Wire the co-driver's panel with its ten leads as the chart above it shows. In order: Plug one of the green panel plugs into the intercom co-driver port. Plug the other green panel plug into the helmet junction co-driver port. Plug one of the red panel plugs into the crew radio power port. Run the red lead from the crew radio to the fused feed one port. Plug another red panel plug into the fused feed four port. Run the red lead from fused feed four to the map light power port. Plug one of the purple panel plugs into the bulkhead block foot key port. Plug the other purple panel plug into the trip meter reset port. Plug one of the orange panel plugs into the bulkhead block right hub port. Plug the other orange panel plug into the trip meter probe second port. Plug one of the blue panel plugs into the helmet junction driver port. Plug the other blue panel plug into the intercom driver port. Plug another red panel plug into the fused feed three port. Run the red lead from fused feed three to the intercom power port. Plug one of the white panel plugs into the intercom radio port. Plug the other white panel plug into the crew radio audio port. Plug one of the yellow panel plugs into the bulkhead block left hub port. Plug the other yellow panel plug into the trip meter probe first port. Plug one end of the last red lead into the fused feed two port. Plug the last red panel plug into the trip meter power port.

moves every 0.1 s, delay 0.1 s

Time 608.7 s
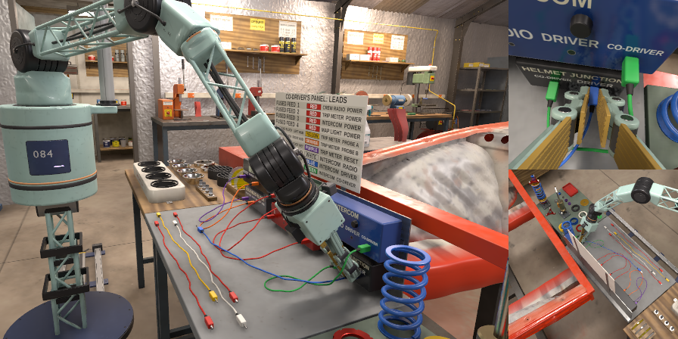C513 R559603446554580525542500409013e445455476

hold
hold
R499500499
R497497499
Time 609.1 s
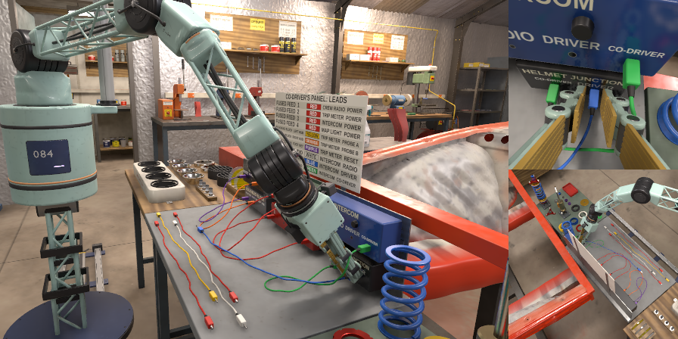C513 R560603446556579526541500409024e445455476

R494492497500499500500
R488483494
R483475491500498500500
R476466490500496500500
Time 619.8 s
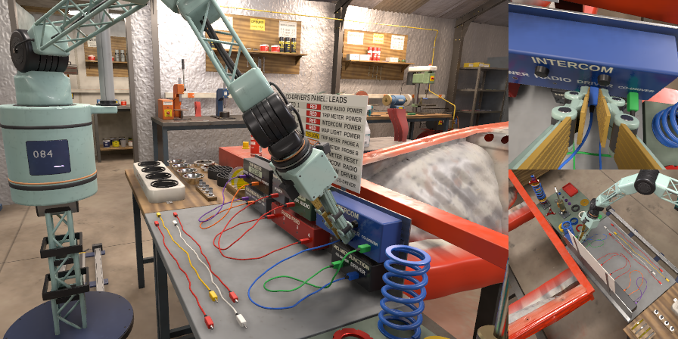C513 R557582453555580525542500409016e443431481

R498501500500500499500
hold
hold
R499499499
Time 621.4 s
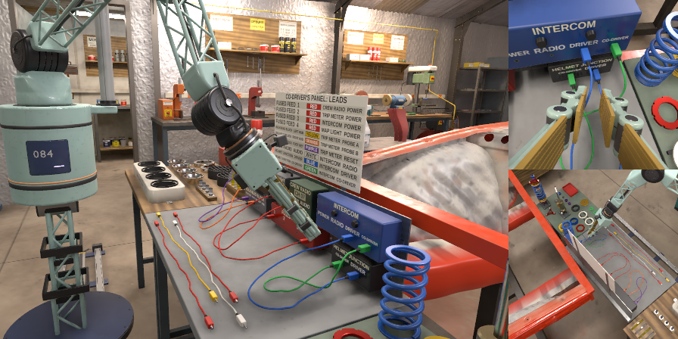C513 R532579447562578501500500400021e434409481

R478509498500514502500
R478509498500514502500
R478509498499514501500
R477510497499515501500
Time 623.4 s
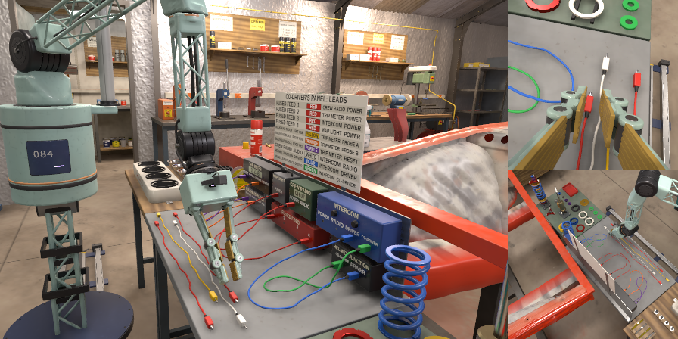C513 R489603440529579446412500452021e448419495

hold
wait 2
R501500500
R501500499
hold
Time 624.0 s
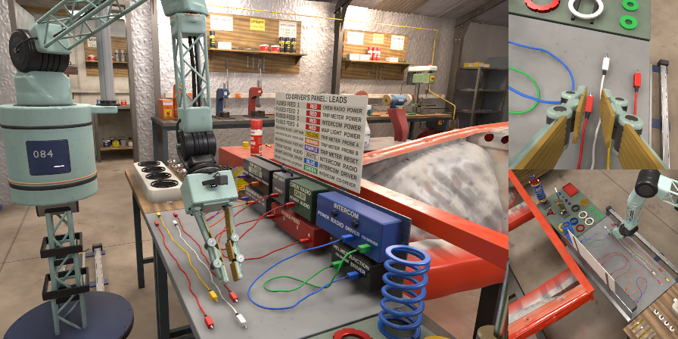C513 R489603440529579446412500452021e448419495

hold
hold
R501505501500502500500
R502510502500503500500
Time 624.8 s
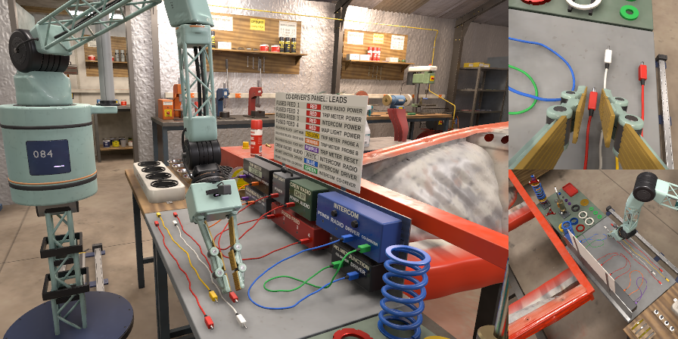C513 R491611440526579445410500457021e452427496

R499504500
R500501500
hold
R500500500500500500479
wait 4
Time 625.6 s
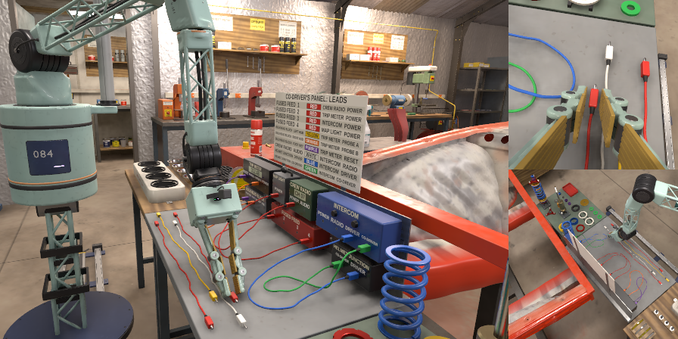C513 R490612440527579445410500457021e452428496

hold
hold
hold
hold
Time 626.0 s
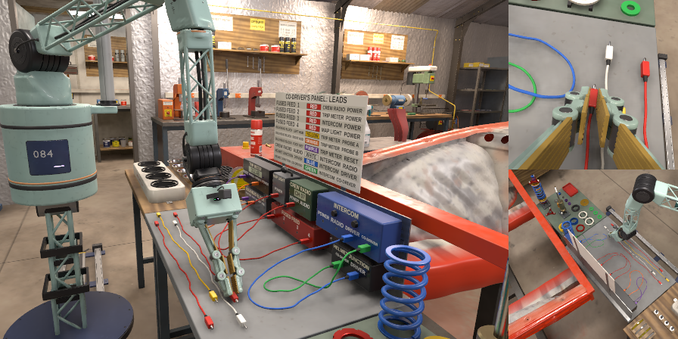C513 R490612440527579445410500457011e452428496

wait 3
R499499502
R498497504
R497493506500499500500
R496487508500498500500
R495479512500495500500
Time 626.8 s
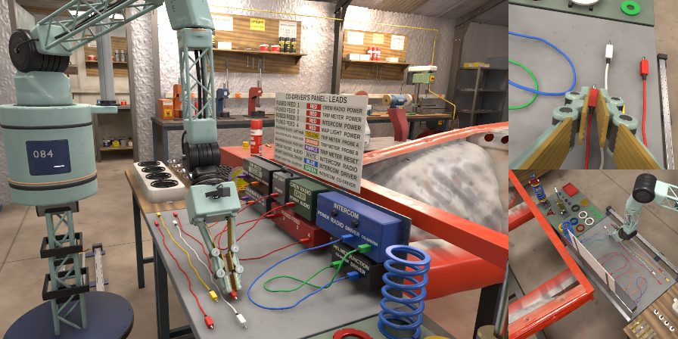C513 R490610442527579445410500456011e452426497

R494472515500492501500
R495467517500489500500
R498467519501486500500
R502469519501484500500
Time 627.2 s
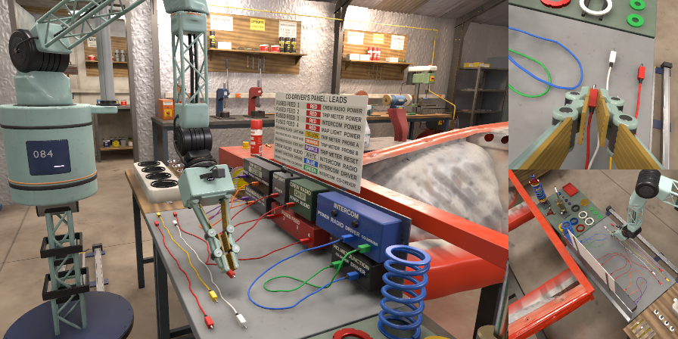C513 R487597449535578448417500444011e447411499

R507471519501482500500
R510476519501481500500
R511481521502480500500
R510488526502480500500
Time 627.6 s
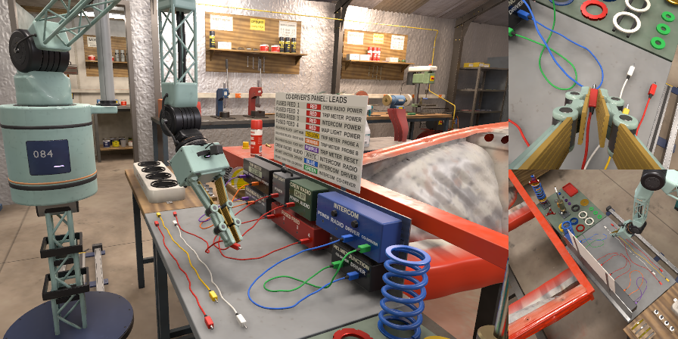C513 R490585458546579458434499425011e441400498

R509493529502480499500
R510497531502480499500
R510499532502480499500
R513499531502480499500
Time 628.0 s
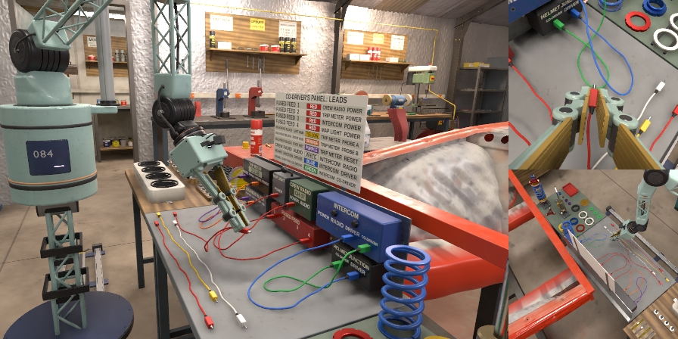C513 R494582470555579473457499410011e439397498

R517497528502480499500
R522495524502480500500
R525494522502479500500
R527492520502479500500
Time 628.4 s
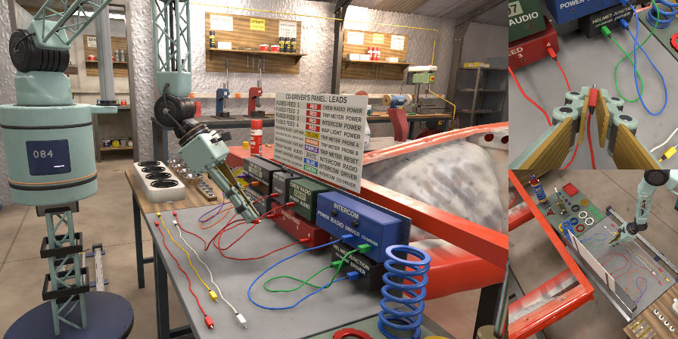C513 R502580482560579489484499401011e439396499

R528491519502480499500
R529492519502480499500
R528494518501481499500
R526500516501482499500
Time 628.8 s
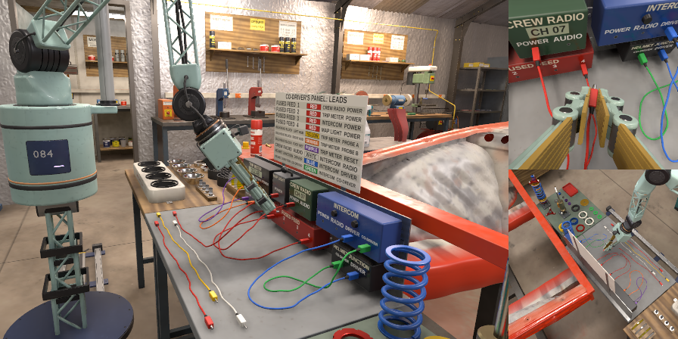C513 R513577490560580505510499400011e439395499

R524508515501484499500
R521519513501487499500
R516528512501490499500
R509534510501493498500
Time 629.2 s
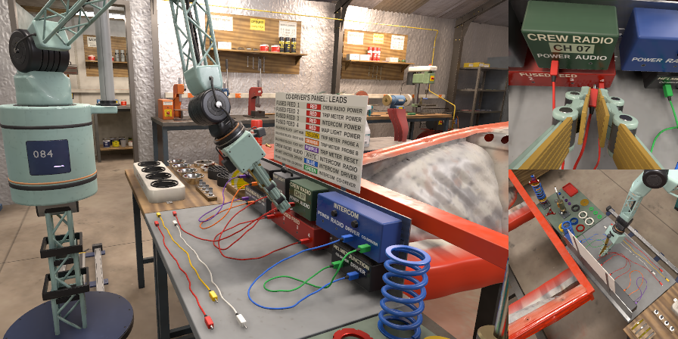C513 R524582497556580521534500406011e444405499

R504537510500495498500
R501535511500497499500
R500530513500498500500
R501522514
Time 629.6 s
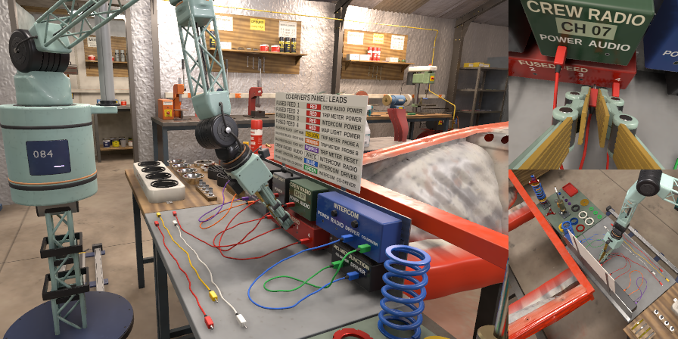C513 R525595501556579526541501409011e448416497

R502515513
R502509510499500500500
R502505507
hold
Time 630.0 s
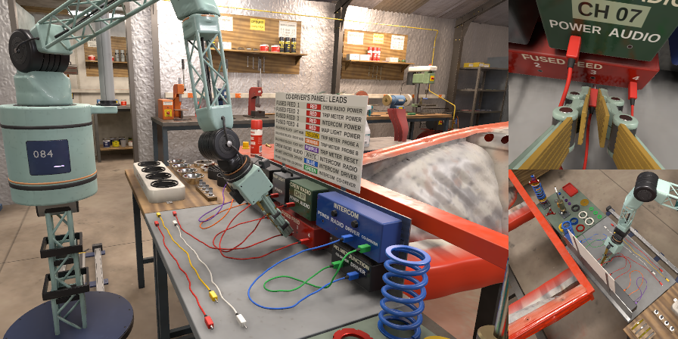C513 R526603507555579526542500409011e452422500

hold
hold
hold
hold
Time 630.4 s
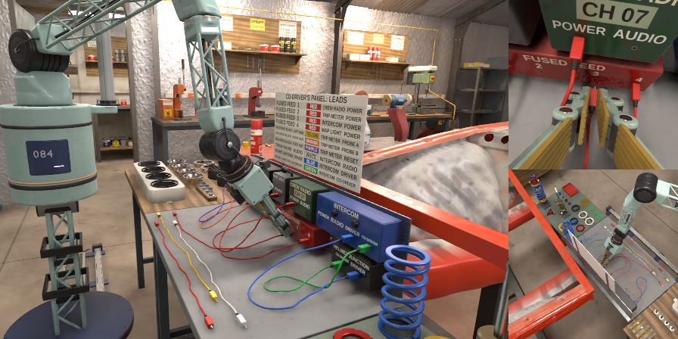C513 R526603508555579526542500409011e453422500

R499500500
hold
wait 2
R501500501
R503500502
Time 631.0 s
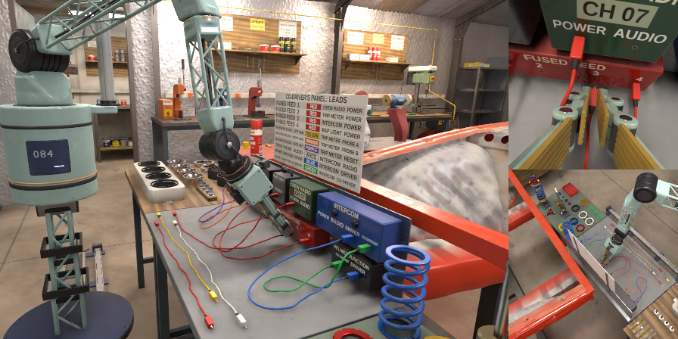C513 R526603508555579526542500409011e453422500

R506500503
R508500504
R509500504
R509500504
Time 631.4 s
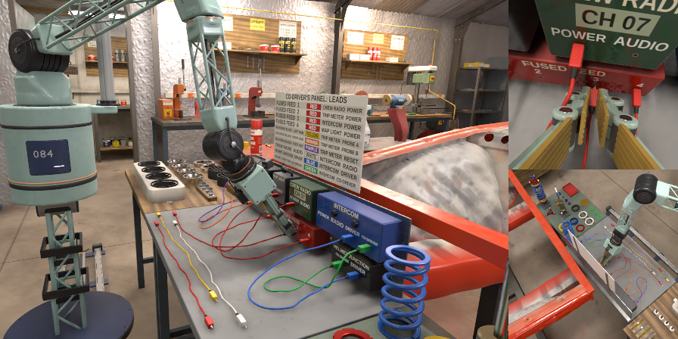C513 R529603509555579526542500409011e454422502

R510500505
R510500504
hold
hold
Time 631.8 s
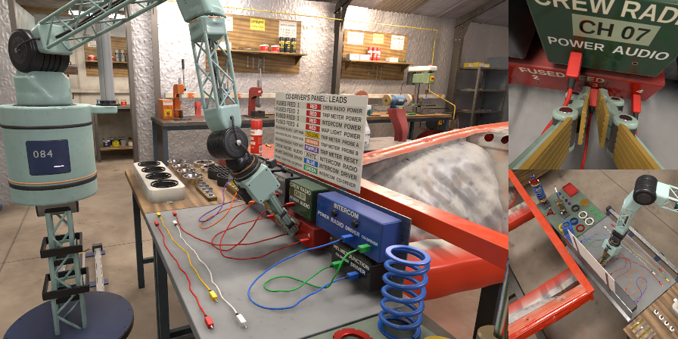C513 R531603510554580526542501409011e454422503

R503500502500500498510
R501500501500500498511
hold
hold
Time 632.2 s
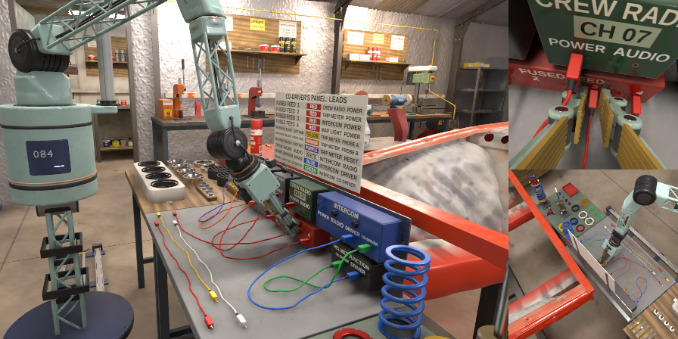C513 R531603510555579525542500409022e454423504

hold
R500500500
R497497499
R494492497
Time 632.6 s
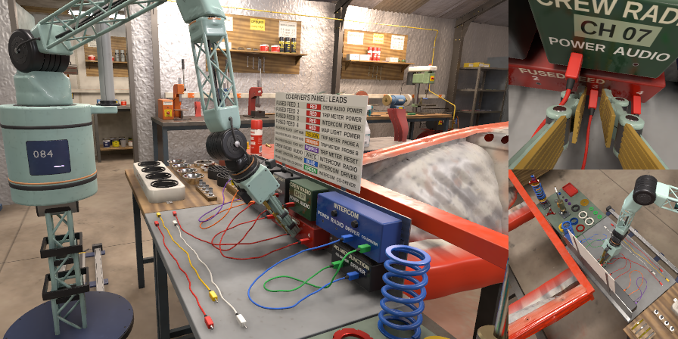C513 R531603510556579526542500409022e454423503

R488483495500499500500
R483475492
R476467489501497501500
R472462488501495501500
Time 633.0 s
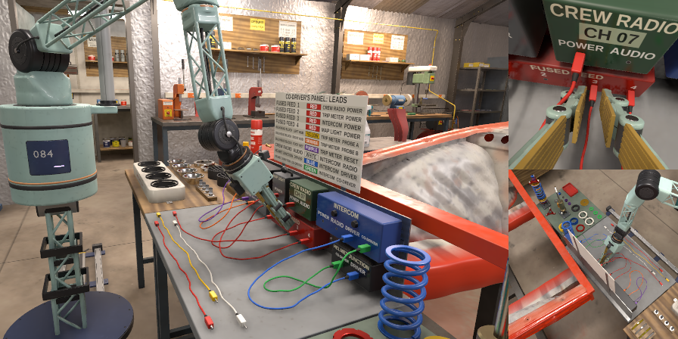C513 R523592506556579526543499410022e448412500

R468463491501492501500
R465468497501490501500
R463478506501487501500
R461488515501484501500
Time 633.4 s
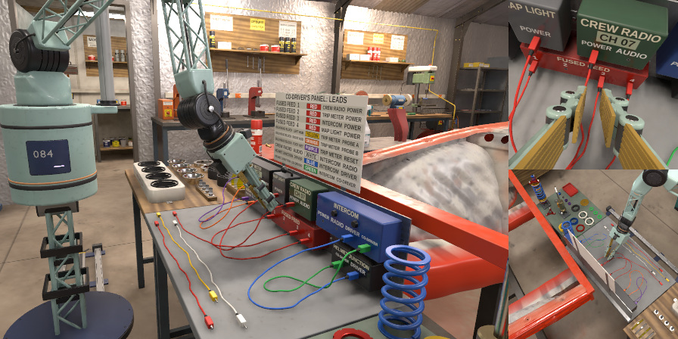C513 R508578505552579533555499416022e438398495

R458498525501482501500
R456504531502480501500
R455507534502479501500
R454508535502479502500
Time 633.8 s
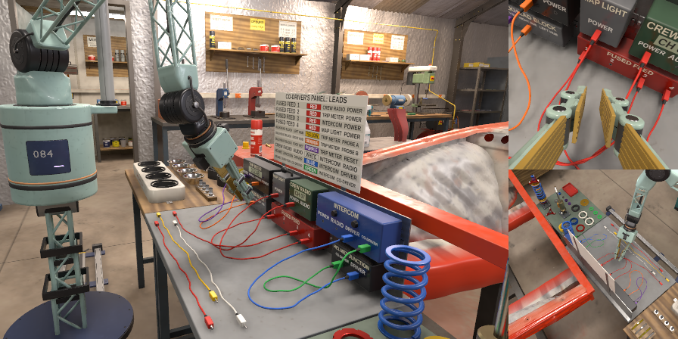C513 R490579517542579545575498434022e435396493

R453507536502479502500
R453507535501479502500
R453508535501479502500
R453507535502479502500
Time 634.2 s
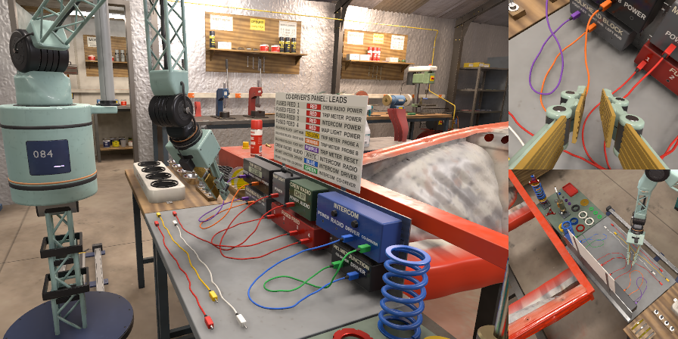C513 R470581532527579555591498458022e436397493

R454507534502479502500
R454507534501479502500
R454507535501479502500
R455508534501479502500
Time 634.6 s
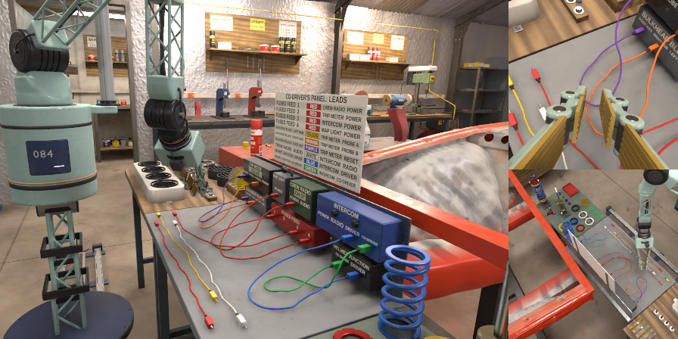C513 R450584546510579560599498486022e439399497

R457511534500479502500
R462515533500480502500
R469521532500482502500
R476527529501483502500
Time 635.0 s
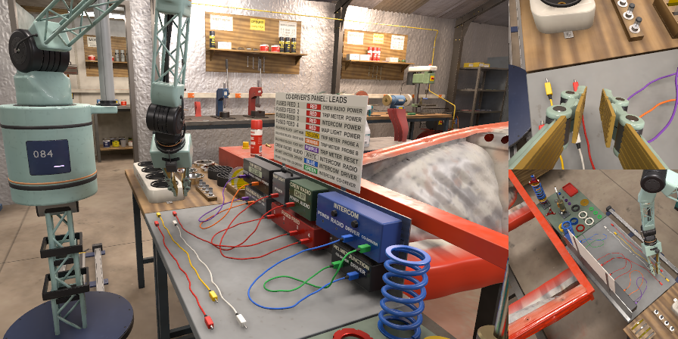C513 R435589559495579561599499510022e445403502

R484529524500486502500
R491527518500489501500
R496520511500493500500
R498512506500496500500
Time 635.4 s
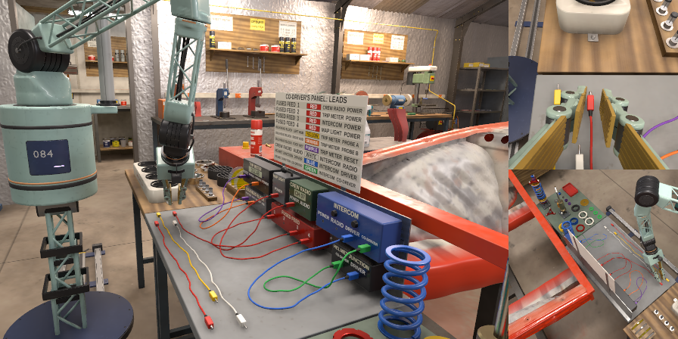C513 R429601568482579559596500529022e456416512

R499505502
hold
R500500499499500500500
R500500500
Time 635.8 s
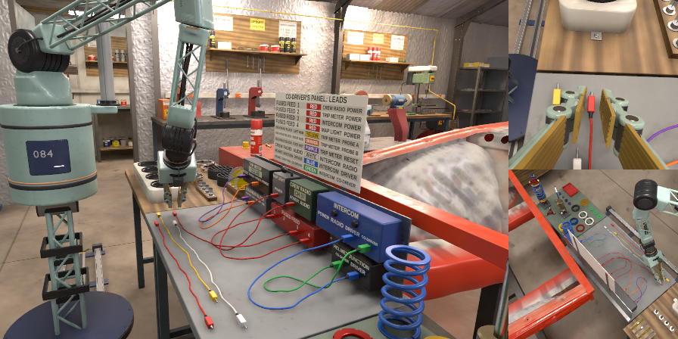C513 R429603569481579559595500531022e458419514

hold
R500501500
R500505500500498500500
R500510501500496500500
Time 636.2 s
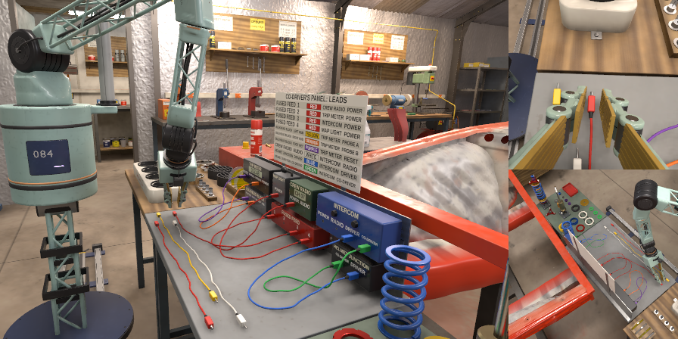C513 R429603569481579558595500531022e458419514

R501515501500495500500
R500518501500495500500
R500515501500497500500
R500510501
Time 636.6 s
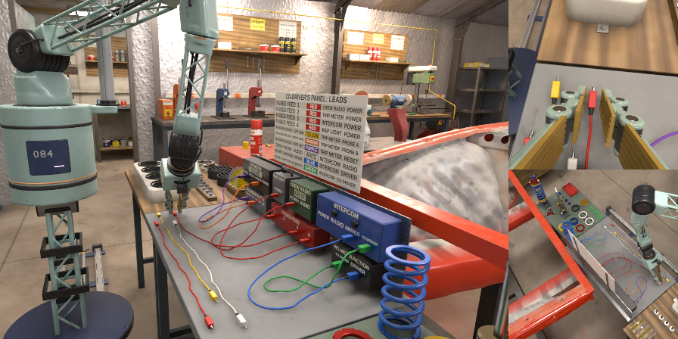C513 R429611570476578557592500538022e462427516

R500504500
hold
hold
R500500500499500500478
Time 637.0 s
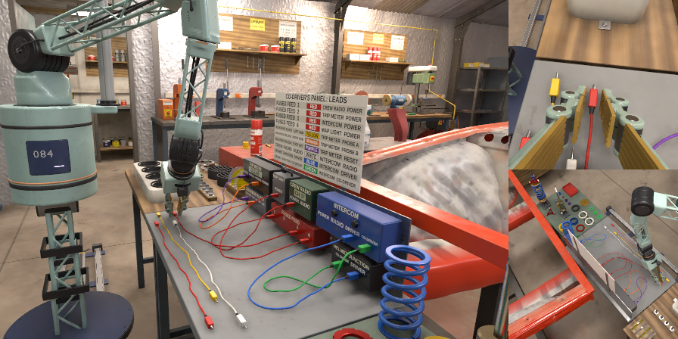C513 R429612570476579557592500538022e462428516

hold
R500500500500500500500
hold
hold
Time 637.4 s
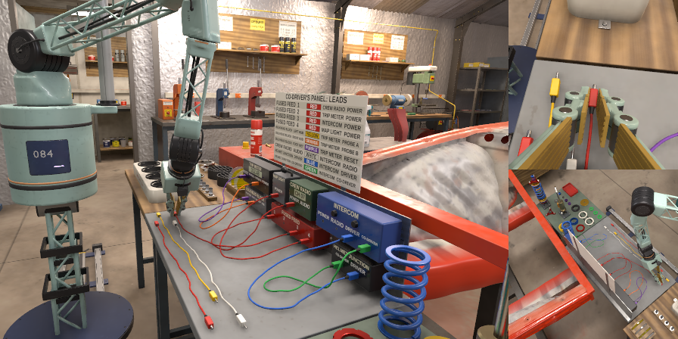C513 R429612569476579557592500538011e462428516

hold
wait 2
R501499498
R502498495
R504495492
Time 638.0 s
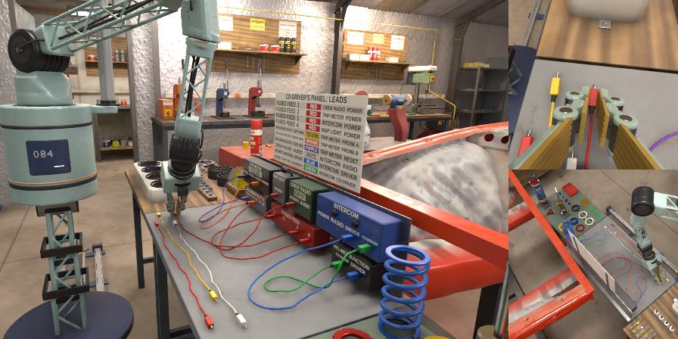C513 R429611569476579557592500538011e462427516

R505490491500501500500
R508484488500503500500
R512478484500506500500
R519474478500510500500
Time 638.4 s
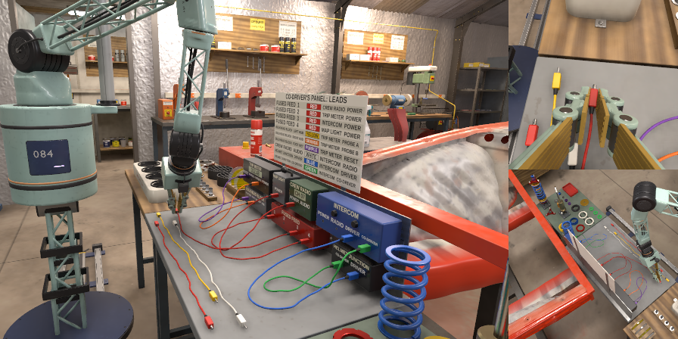C513 R433604563480579557594500533011e457420512

R524473474501512500500
R529476468501514500500
R532481464501516500500
R534488461501516500500
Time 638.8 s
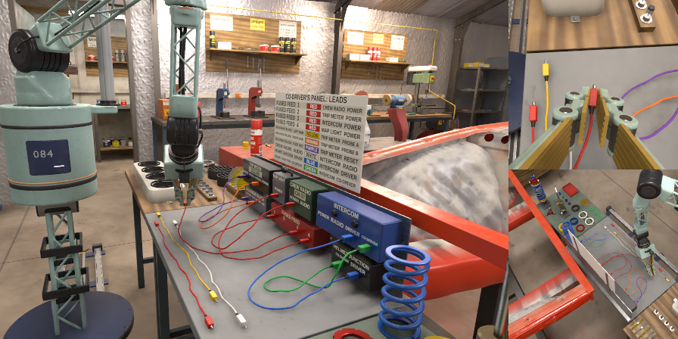C513 R443595552489579560599501517011e450411504

R535493458501516499500
R535498456500517499500
R535500455500517499500
R535500456500517498500
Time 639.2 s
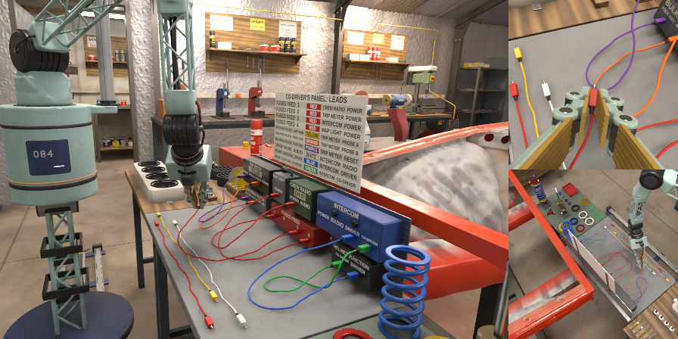C513 R460592531505579562599502490011e440409490

R535501456499517498500
R535500456499517498500
R536499457499517499500
R536496458499518499500
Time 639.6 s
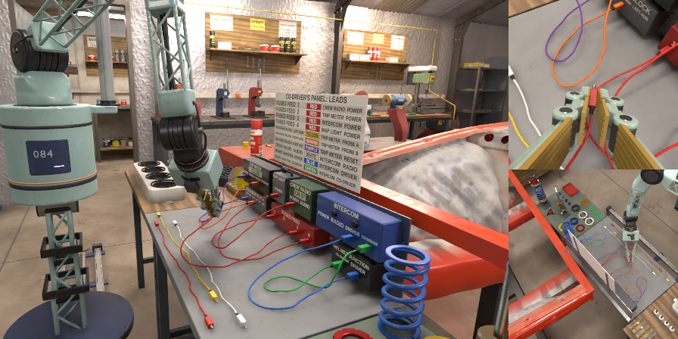C513 R475592512519579559594502467011e435411481

R538492461498518498500
R539487463498517498500
R540484465499517499500
R541482466499517499500
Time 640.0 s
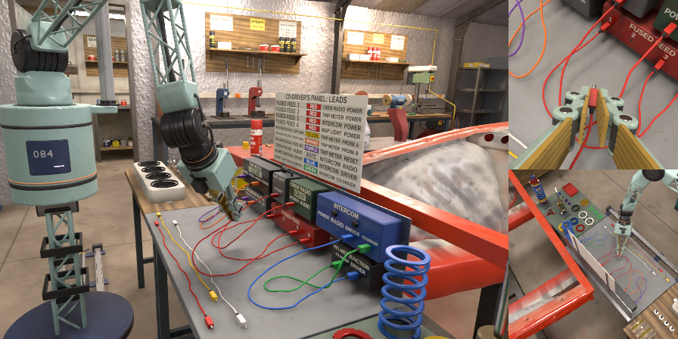C513 R492586496532579552584502445011e432409479

R542481467499517498500
R542481467499517498500
R541482467499517498500
R540486470499517498500
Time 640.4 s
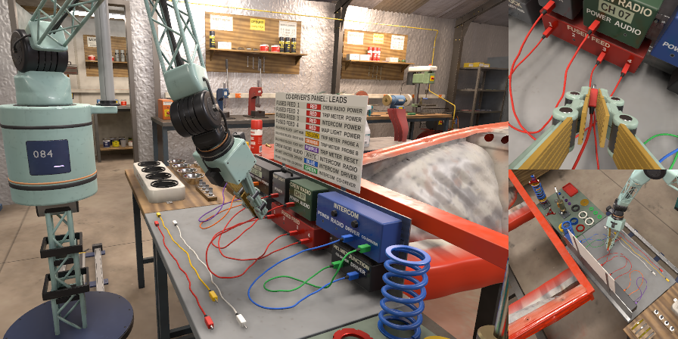C513 R510578481543579543568502427011e431406479

R540491474498517498500
R539500483498516498500
R537508493499514499500
R535514503499512499500
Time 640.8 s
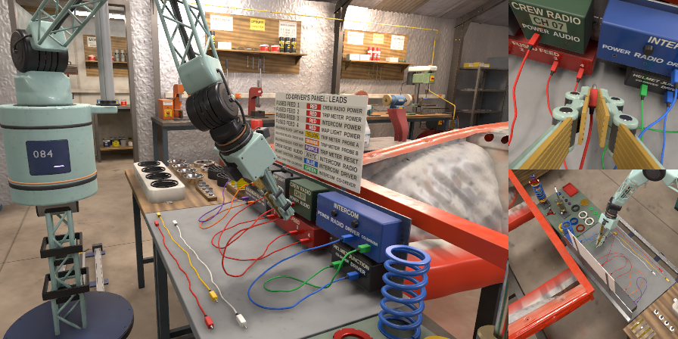C513 R526577473551579533551502414011e435409482

R532515510498509499500
R526511511498507498500
R520506510
R513503507499502499500
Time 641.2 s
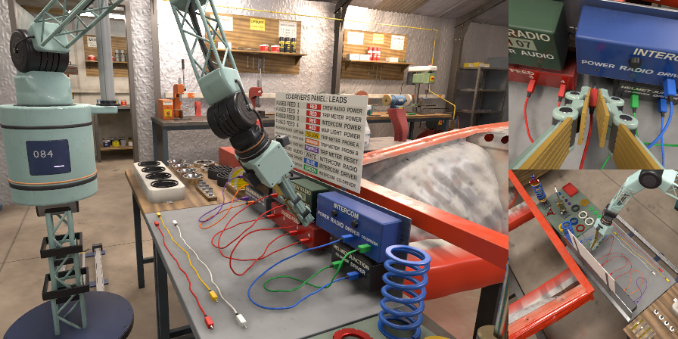C513 R538582477555579527543501410011e441413488

R508501505
hold
R501500500
hold
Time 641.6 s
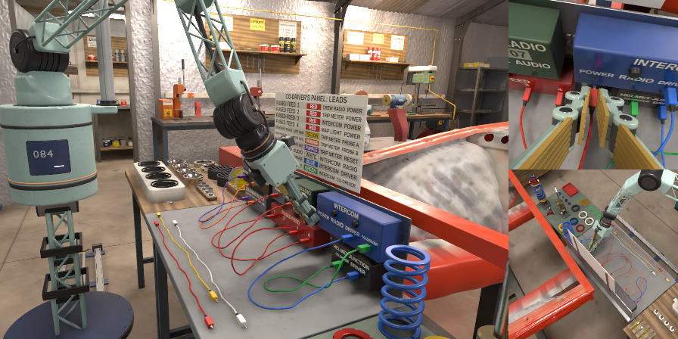C513 R540582478555579526542500409011e443413490

hold
R501500501
R503500502
R506501503
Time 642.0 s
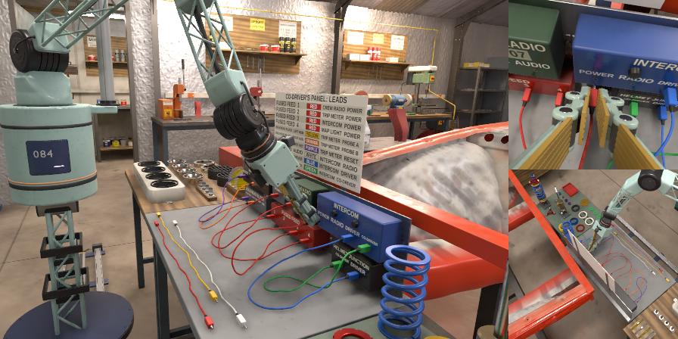C513 R540582478555579526542500409011e443414490

R508500504
R509500504
R509500504
R509500505
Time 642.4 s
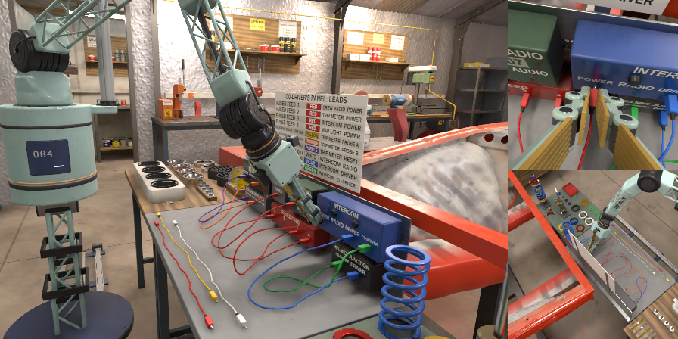C513 R543582479555580526542500409011e444414491

R509501504
R508501504
hold
hold
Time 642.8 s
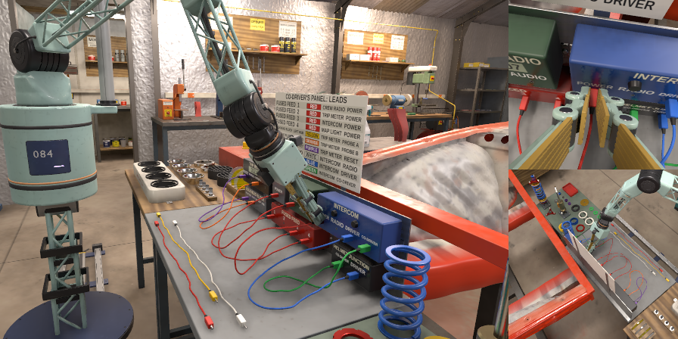C513 R544582480555580525542500409011e445415493

R503501501501500499510
R501501501501500499511
R501501501
hold
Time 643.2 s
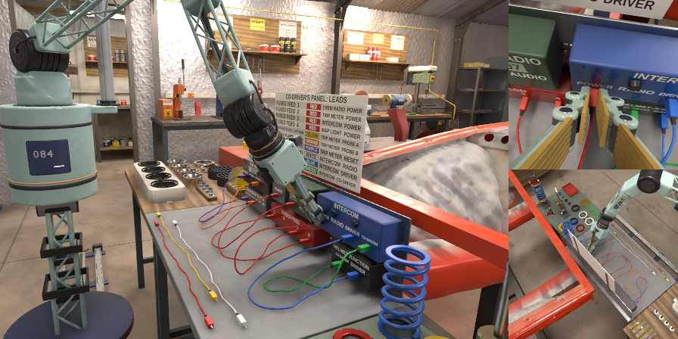C513 R544582481555580526542500409020e445415493

hold
R500500500
R497497499
R494492497
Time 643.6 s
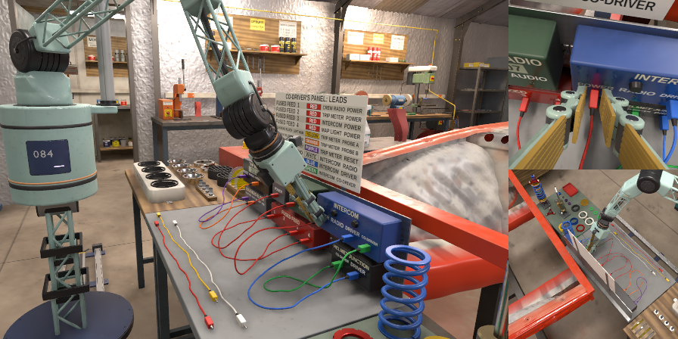C513 R544582480555579526542500409022e445414492

R489486494500502500500
R484483491500505500500
R480485485500508500500
R479490481500512500500
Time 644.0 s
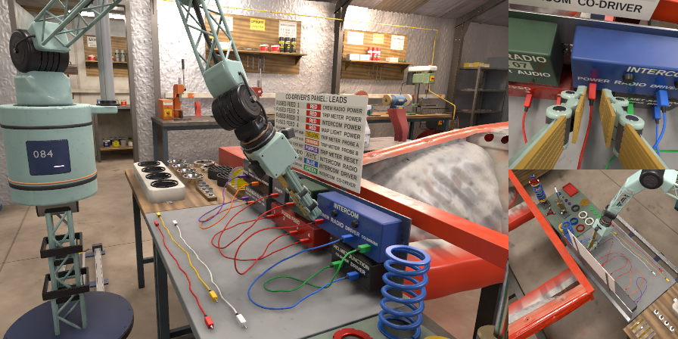C513 R538575476558579521535500406022e440406491

R479499478501515500500
R479506476500517501500
R480510474500519501500
R480511474499519501500
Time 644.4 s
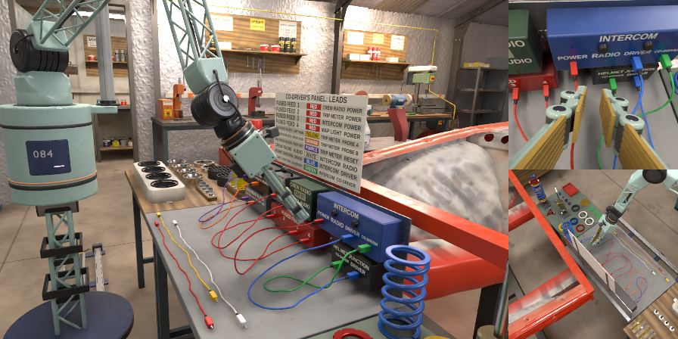C513 R529577466561579507511501401022e436403488

R479512473499519501500
R480513473499520501500
R480512473499520500500
R480512474499520501500
